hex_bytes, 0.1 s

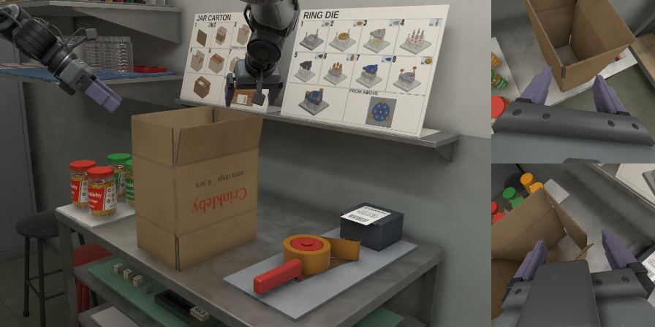R 11 146 1139, -15 64 75, 98 -1 20, 94. L -301 154 1092, 73 67 14, 19 0 -98, 70. Base. Camera 525, 0 26 97, 100 -1 0

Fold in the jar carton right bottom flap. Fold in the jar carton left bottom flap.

8008008008008008000008008008008008008004127E26B3896
